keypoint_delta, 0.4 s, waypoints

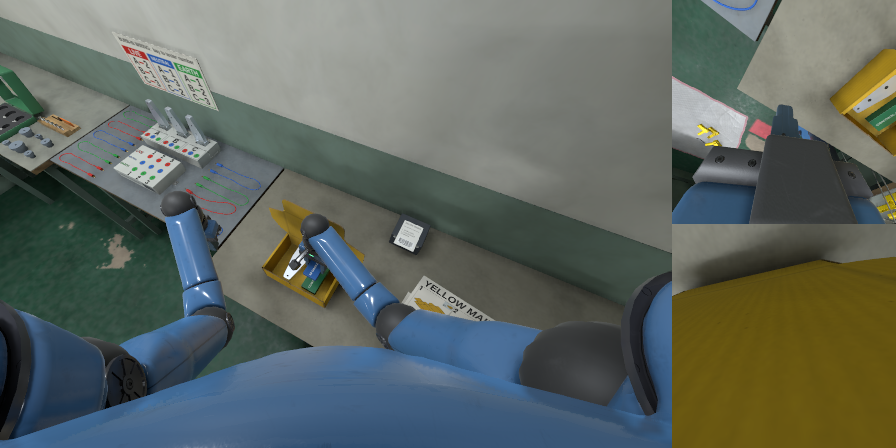R -67 828 337, -4 100 -8, 87 0 -49, 49. L -398 764 380, -1 100 0, 100 1 -4, 0. Base. Camera 944, 0 86 52, 100 0 0

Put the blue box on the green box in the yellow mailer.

R500541501509500496493500505 L500500500 B500500500
